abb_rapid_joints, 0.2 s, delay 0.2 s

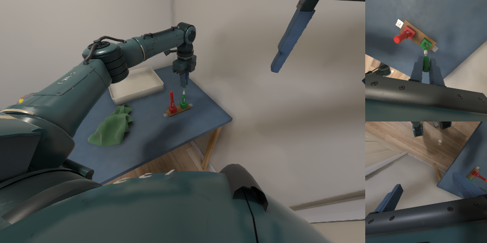R joints 139 32 -99 104 -45 98 -109, 337 -103 440, 0 0 -100, 0 100 0, 110. L joints 87 21 -86 47 85 -91 -82, 623 208 167, 0 1 -100, 95 -32 -1, 14. Torso joints 411. Base. Head 20 50. Camera 102 26 535, 60 22 -77, 34 -94 0
T_ROB_R: MoveAbsJ [139.5,32.4,-98.7,103.8,-45.3,98.1,-108.6], vmax, fine, tool0;
T_ROB_R: g_MoveTo 110.0;
T_ROB_L: MoveAbsJ [87.1,20.9,-85.5,47.3,85.4,-91.1,-82.1], vmax, fine, tool0;
T_ROB_L: g_MoveTo 14.3;
Set_torso [411.1];
Set_base [0.0,0.0,0.0];
Set_head [20.1,50.0];

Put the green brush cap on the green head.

T_ROB_L: MoveAbsJ [84.0,21.0,-85.6,47.0,84.1,-88.3,-82.5], vmax, fine, tool0;
T_ROB_L: g_MoveTo 0.2;
Set_head [20.0,49.9];
